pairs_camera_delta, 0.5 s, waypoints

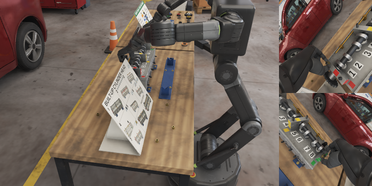R 63 -366 1784, 2 84 54, -99 11 -13, 7, tips 15 31 125, 15 63 125, 7 44 73, -10 41 64, -21 39 58. L -71 -161 1475, 2 84 55, 86 27 -43, 4, tips 17 -33 123, 16 -60 124, 7 -45 62, -10 -43 55, -22 -42 51. Base. Camera 860, -1 -84 -55

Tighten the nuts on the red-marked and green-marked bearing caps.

R: position x=-1 y=-1 z=+0 rotation rx=-0.2 ry=-27.5 rz=-17.8 grip=-1 thumb thumb_x=+0 thumb_y=+0 thumb_z=+0 index index_x=+0 index_y=+0 index_z=+0 middle middle_x=+0 middle_y=+0 middle_z=+1 ring ring_x=+0 ring_y=-1 ring_z=+2 little little_x=+0 little_y=+0 little_z=+0 | L: position x=+0 y=-1 z=+1 rotation rx=-0.2 ry=-28.0 rz=-18.1 grip=-3 thumb thumb_x=+0 thumb_y=-1 thumb_z=+0 index index_x=+0 index_y=+2 index_z=+0 middle middle_x=+0 middle_y=+0 middle_z=+0 ring ring_x=+0 ring_y=+1 ring_z=+1 little little_x=+1 little_y=+1 little_z=+1 | base forward=+1 left=-1 turn_left=+0.0
